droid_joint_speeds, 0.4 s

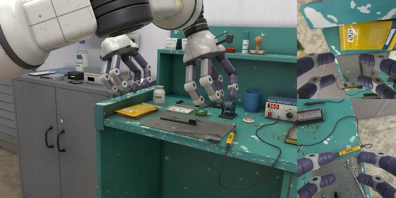R joints 115 32 -105 77 -94 100 18, 872 -431 122, 16 -39 -91, -92 -38 0, 54, tips 29 -40 217, 29 40 217, -29 40 217, -29 -40 217. L joints 120 15 -104 94 -67 56 98, 693 -130 111, 17 -41 -90, 92 38 0, 54, tips 29 40 217, 29 -39 217, -29 -40 217, -29 40 217. Torso joints 368. Camera 240 -1140 354, 45 86 -24, 89 -46 2

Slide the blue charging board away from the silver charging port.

done
